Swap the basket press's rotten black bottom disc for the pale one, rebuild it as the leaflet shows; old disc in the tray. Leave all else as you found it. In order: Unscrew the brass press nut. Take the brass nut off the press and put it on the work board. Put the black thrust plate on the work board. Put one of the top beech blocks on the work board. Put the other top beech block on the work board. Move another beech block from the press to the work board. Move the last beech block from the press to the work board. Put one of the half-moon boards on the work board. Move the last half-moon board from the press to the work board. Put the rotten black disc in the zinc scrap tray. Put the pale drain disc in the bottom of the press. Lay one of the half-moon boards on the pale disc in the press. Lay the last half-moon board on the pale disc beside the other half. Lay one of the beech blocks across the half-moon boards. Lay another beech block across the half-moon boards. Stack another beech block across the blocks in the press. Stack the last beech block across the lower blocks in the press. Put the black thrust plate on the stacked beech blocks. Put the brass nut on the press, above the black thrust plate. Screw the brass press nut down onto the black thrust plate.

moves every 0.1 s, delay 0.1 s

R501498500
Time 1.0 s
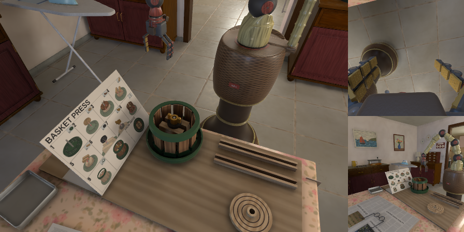C544 R476639509499600500415499552132e544490515

R501493498
R502486495498500501500
R502473490497500502500
R502460485495500503500
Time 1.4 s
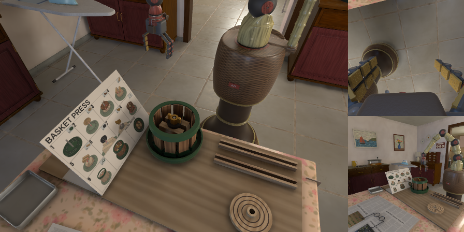C544 R476635507498600498415500552132e548488515

R501449480494500504500
R502446478493500503500
R502445478493500503500
R501445478493500503500
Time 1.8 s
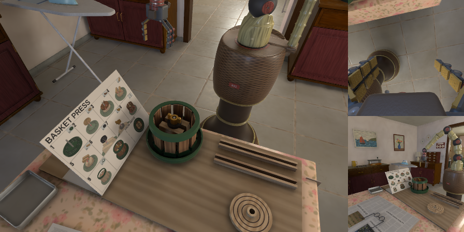C544 R476614499493599490415499552132e562479516

R501448479494500503500
R501454481494500503500
R501464486495500502500
R501475491497500501500
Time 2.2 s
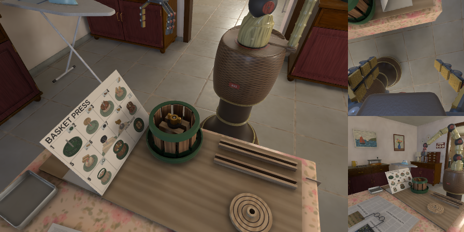C544 R476597492489598483415499552132e571475516

R501486495
R501494498499500500500
hold
hold
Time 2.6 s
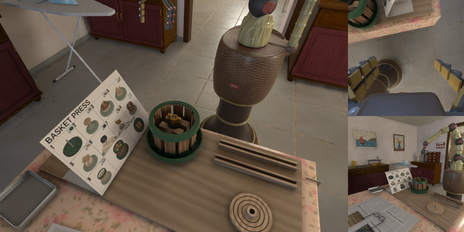C544 R476593490489597481415500552132e574474516

hold
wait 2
R502498501
R503497501
hold
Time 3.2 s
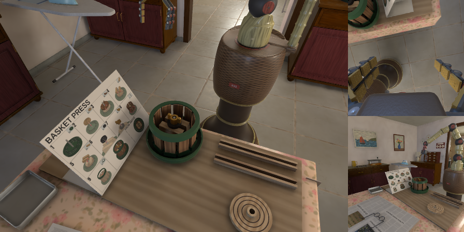C544 R476593490488597481415500552132e575474517

hold
hold
hold
B501499500
B505495500
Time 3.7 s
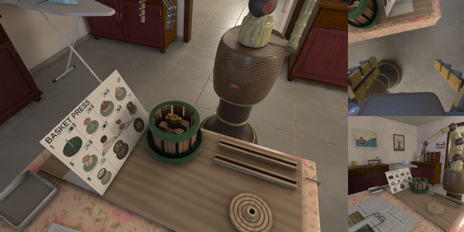C544 R477592490488597481415500552132e575474517

B511489500
B517482500
B523476500
B529471500
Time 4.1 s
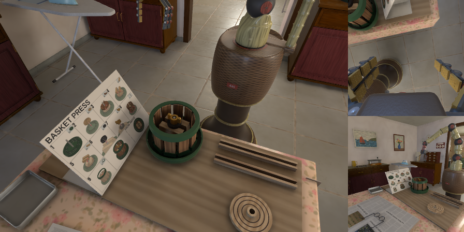C544 R472592488488597481415500552132e569474515

B534466500
B538461500
B541457500
B544454500
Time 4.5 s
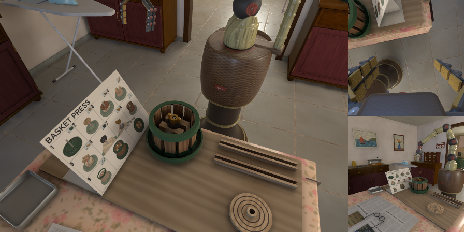C544 R454592484488597481415500552132e551474511

B547452500
B549450501
B550450501
B549450500
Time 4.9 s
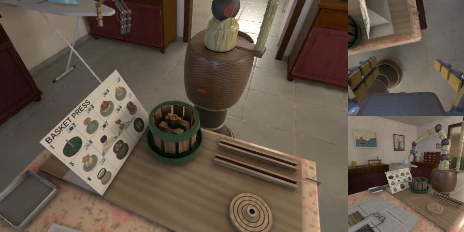C544 R427592479488597481415500552132e525474505

B549450500
B547452500
B545454500
B541458500
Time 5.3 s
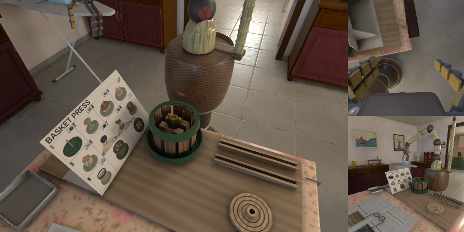C544 R397592471489597481415500552132e492474498

B538461500
B533466500
B528471500
B523477500
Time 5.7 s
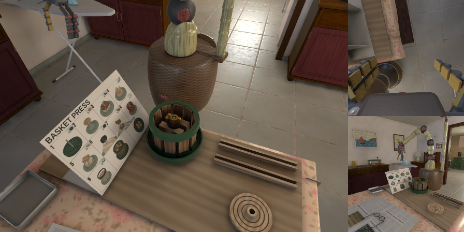C544 R378592467489597481415500552132e477474494

B518482500
B511488500
B505495500
hold
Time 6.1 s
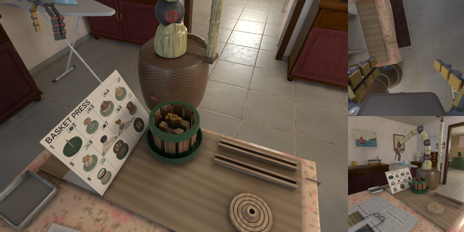C544 R368592464489597481415500552132e467474492

hold
hold
hold
R506499496500502500460
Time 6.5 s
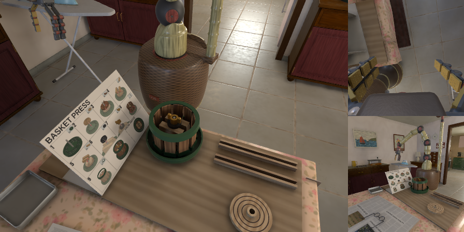C544 R368592464488597481415500552132e466474491

R517498492501505500460
R532497485501510500460
R543498478502513499500
R549498474502515498500
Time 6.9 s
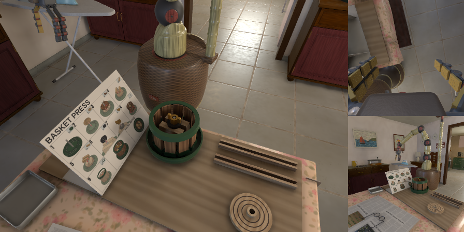C544 R375592460487598483420500561130e475472491

R550499473502515497460
R550499474501516497460
R550500474501516497460
R551499474501516497460
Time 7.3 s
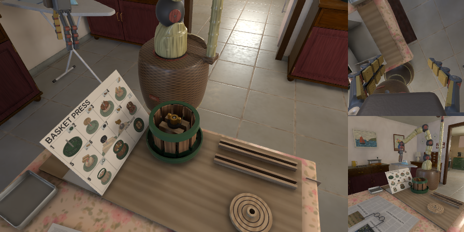C544 R393592450486598488433499575103e485471492

R551499473501516497460
R551499473501516497465
R550499473501516497500
R550499473500516497500
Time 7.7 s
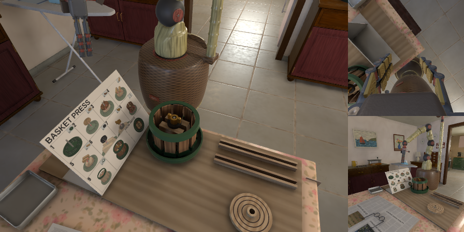C544 R413592439486599494452499588066e495470496

R550499473500516497500
R550499473500516496500
R549499473500516496500
R549501473500517496500
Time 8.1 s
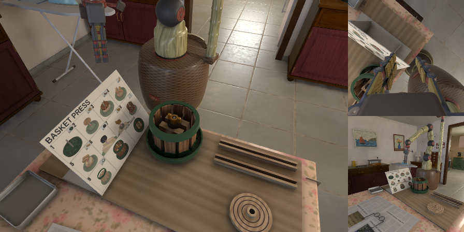C544 R433593427487599498473499596050e497470499

R549504474500517496500
R549508474499517496500
R548512475499516496500
R547518476499516496500
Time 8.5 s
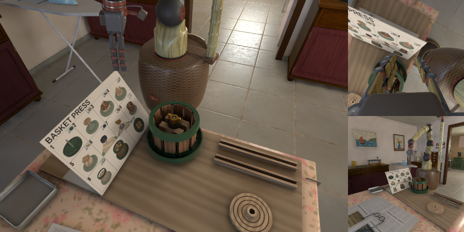C544 R453594416490600500496499600050e495470497

R546522476499517496500
R545524476499517496500
R545525477499517496500
R544525478498516496500
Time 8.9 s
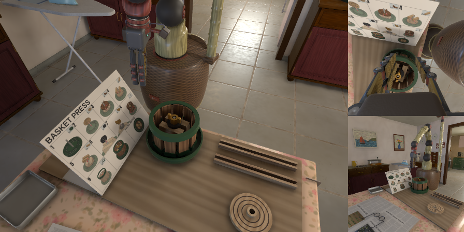C544 R471603405494600502519500598050e493471486

R543525478498516497500
R540522479498515497500
R534520482499513497500
R524514487499509497500
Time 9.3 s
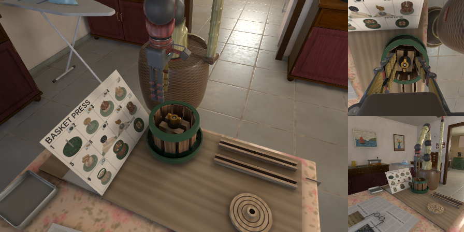C544 R489613396497600501540500591050e494474473

R515508493499506498500
R507502497
R502500500499501499500
hold
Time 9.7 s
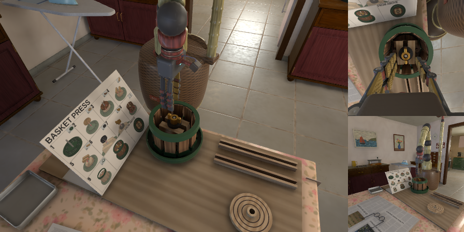C544 R496618392499600501549500587050e495476467

hold
hold
hold
hold
R498498503
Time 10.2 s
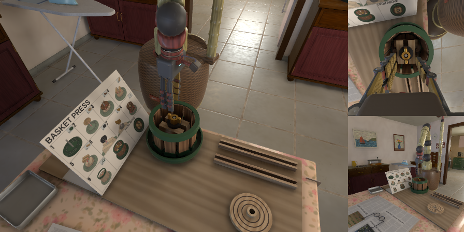C544 R496618392500600500549500587050e495476467

hold
hold
hold
R501507499500500500494
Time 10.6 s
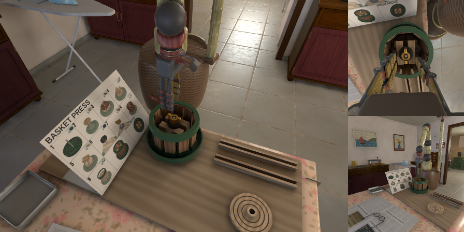C544 R496618392500600500549500587050e495476468

R502516498
R504526497500501499500
R504530497
R502529499
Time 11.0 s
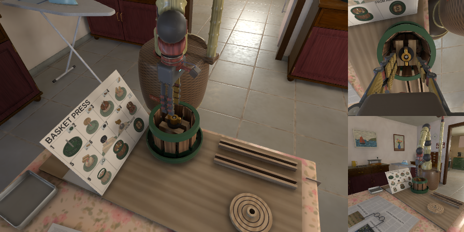C544 R497624391500600500549499587050e495478462

R500523501
R500516502
R500512503
R500506502
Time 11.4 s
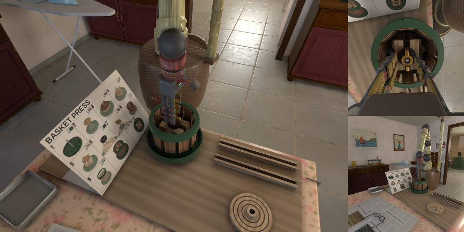C544 R498635390501600500550499587044e495483453

hold
R499499501
hold
hold
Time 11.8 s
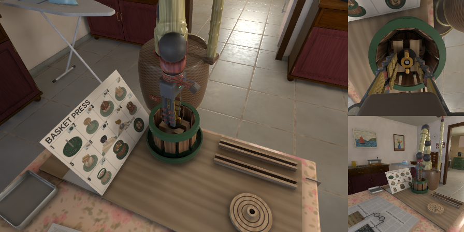C544 R497637390501600500550500587044e495483452

R500499502500500500490
R500500502500500500477
hold
hold
hold
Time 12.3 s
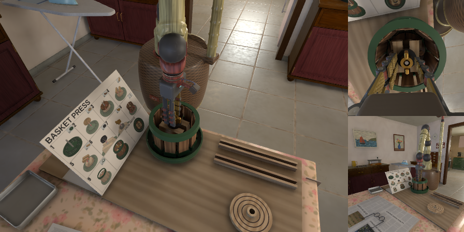C544 R497637390501600500550499587041e495483452

R500499502
hold
hold
hold
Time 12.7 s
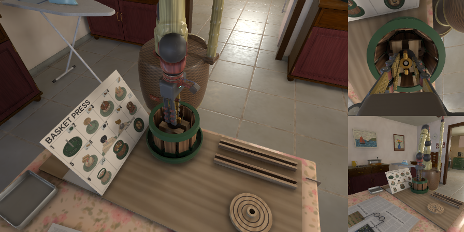C544 R498637391501600501550499587030e495483452

hold
hold
R499499500499488500500
R499498500499474500500
R498498500499458499500
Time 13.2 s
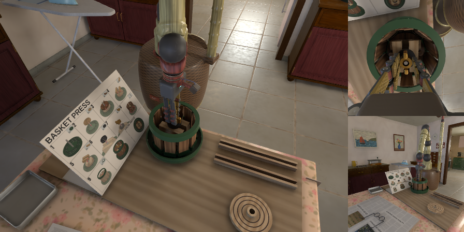C544 R498637391501600500541499591029e495483452

R498498501499447499500
R498498501499440499500
R499498501499438500500
R499498501499439500500
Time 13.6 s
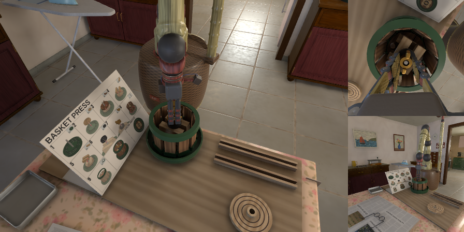C544 R498637391502600501481500598029e495484452

R498498501498440500500
R498498502498440499500
R498498502499440499500
R498498502499440500500e501500495
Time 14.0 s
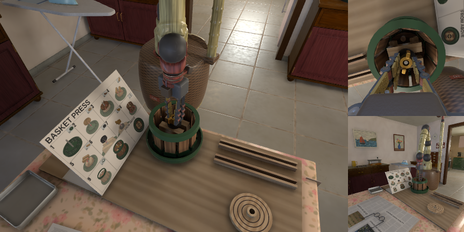C544 R498637390501600500415501552029e495484452

R498498502499439500500
R498498502499439500500
R498498502500440500500
R497498502499440500500
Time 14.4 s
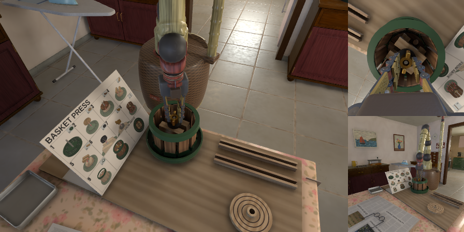C544 R498637390502600500404502472029e495483452

R497498502499440500500
R497498502499439500500
R497498502499439500500
R497498501499439500500
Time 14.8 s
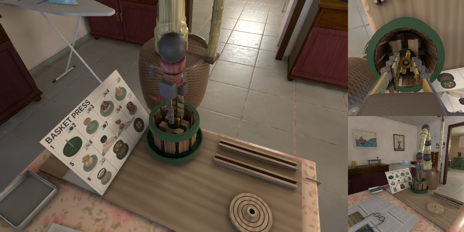C544 R498637391502600500456501410029e495483452

R497498501499440501500
R497498501499440501500
R497498501498440500500
R497498501498440500500
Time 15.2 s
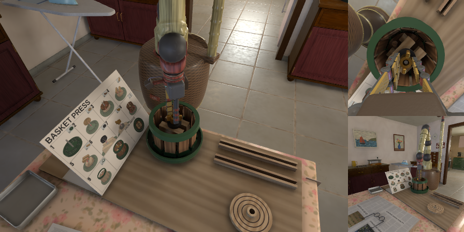C544 R498637391502600501537500407029e495483452

R497498501498441500500
R497498501499450500500
R497498501499463500536
R497498501499479500500
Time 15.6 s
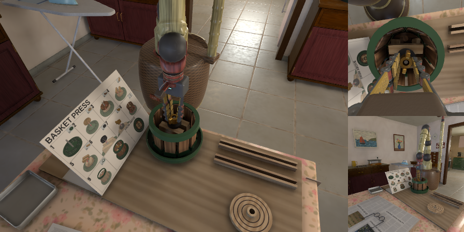C544 R498637391502600501594499465029e495483453

hold
R497498501499498501500
hold
hold
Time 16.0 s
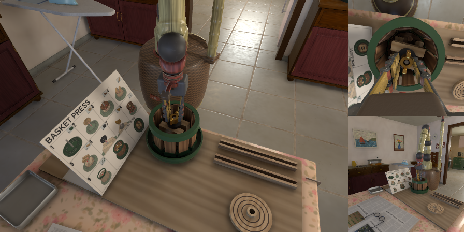C544 R497637391501600501597499477035e495483453

R501499501
hold
hold
R500498501
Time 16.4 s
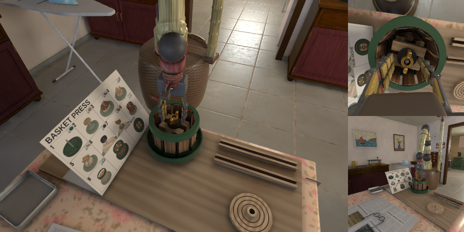C544 R497637391501600500597499477065e495483453

hold
hold
R500498501500511500500
R500499501500524500500
R499499502500540500500
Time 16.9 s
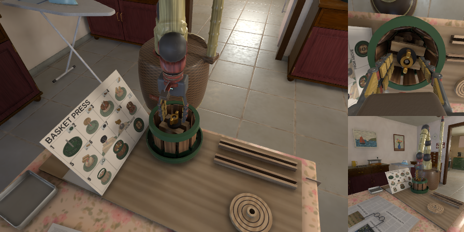C544 R498637390501600500595499468065e495483453

R499499502500552501500
R500499502500558501500
R500499501500559501500
R500499501501559500500
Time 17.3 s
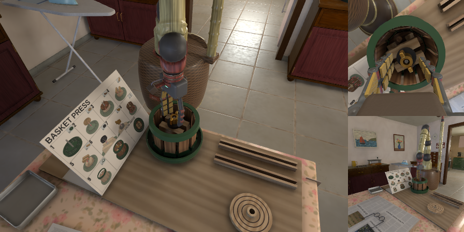C544 R498637391500600500551500414065e496483453

R500499501501560500500
R500499501500560501500
R500499502500559501500
R500498502500559501500
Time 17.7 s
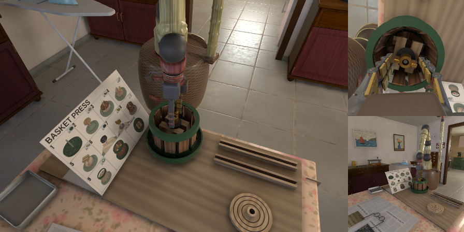C544 R498637390500600500461500408065e496484453

R499499502501559501500
R499499501501560501500
R500499501500560500500
R500499501500559501500
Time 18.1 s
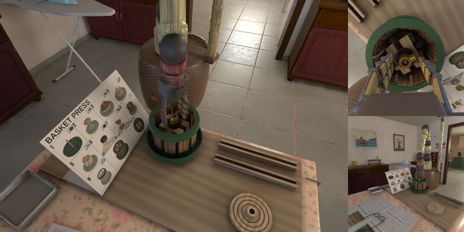C544 R498637390500600501406500467065e496484452

R500499502500559501500
R500499502500559501500
R500499502500560500500
R499499501500560500500
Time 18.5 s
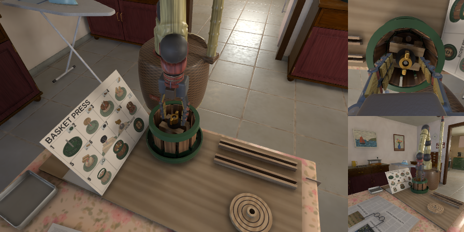C544 R498638391500600501407500538065e496484452

R499499501500559501500
R500499501500559501500
R501499502500559501500
R500499502500560500500
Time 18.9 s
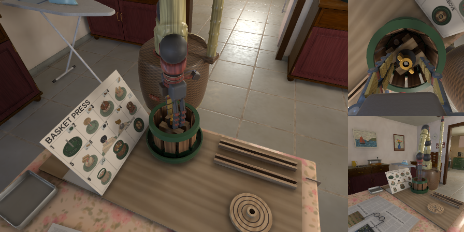C544 R498638390500600500466500594065e496484452

R499499502500557500500
R499499501500547500500
R500498501500534501500
R500498501500519500500
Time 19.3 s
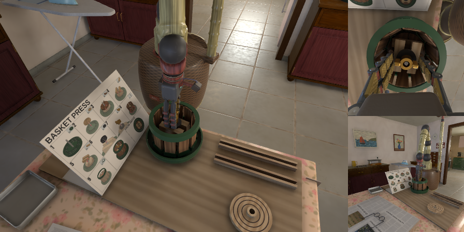C544 R498638391501600500541499591065e496484452

R500498501500507500500
hold
R500499502500500500481
hold
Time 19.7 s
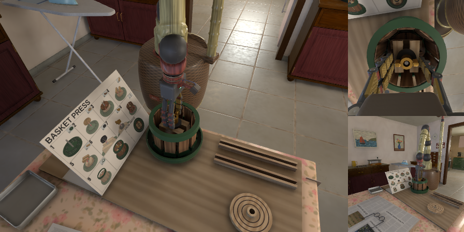C544 R498638390501600501547499588065e496484452

hold
hold
hold
hold
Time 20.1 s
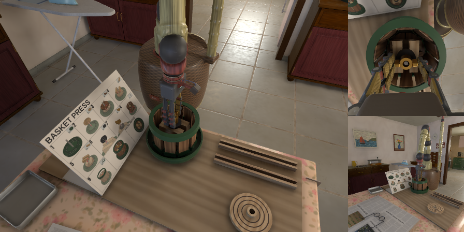C544 R498638391501600501547499588056e496484452

hold
hold
R499498501500498500500
R499498501500489500500
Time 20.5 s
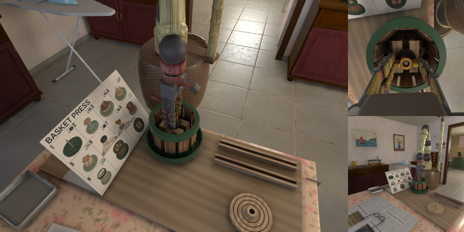C544 R498638391501600501547499588055e496484452

R499498501499476500500
R499498501499460500500
R499498501499448499500
R500498501499442499500
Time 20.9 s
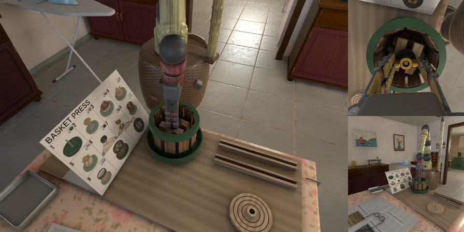C544 R498638391501600501499499600055e496484452

R500498501499441499500
R500498501499440499500
R499498502499440499500
R499498502499441499500
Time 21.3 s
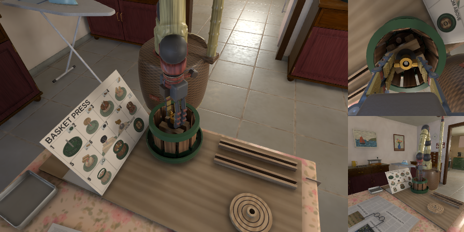C544 R498638390500600501425500566055e496484452

R499498502499441499500
R499498502499441499500
R499498502500440499500
R499498502500440499500
